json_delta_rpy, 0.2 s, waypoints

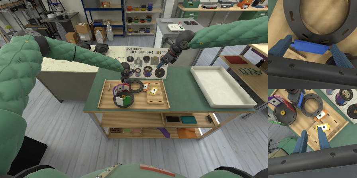R 708 -165 338, 27 38 -88, 82 -57 0, 26. L 794 65 49, 3 -4 -100, -90 -44 0, 100. Base. Head 0 48. Camera 146 -2 742, 66 1 -75, 1 -100 0

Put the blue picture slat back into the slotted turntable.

{"right": {"position": {"x": -0.3, "y": 0.0, "z": 0.5}}, "left": {"position": {"x": 0.1, "y": -0.8, "z": -4.3}}, "head": {"pan": 0.0, "tilt": -0.1}}
